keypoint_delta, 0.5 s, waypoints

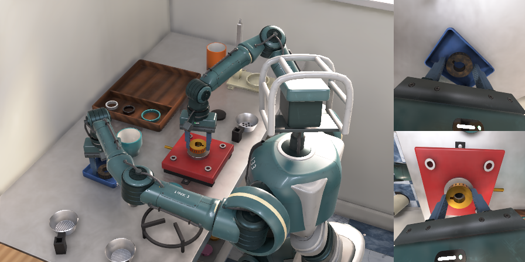R 3 1123 1333, 0 100 -2, -99 0 17, 55. L -294 1184 1281, 1 100 0, -100 1 0, 64. Base. Camera 1202, 0 62 78, 100 0 0

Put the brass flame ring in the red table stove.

R501513500493499501505499499 L500469499 B500500500
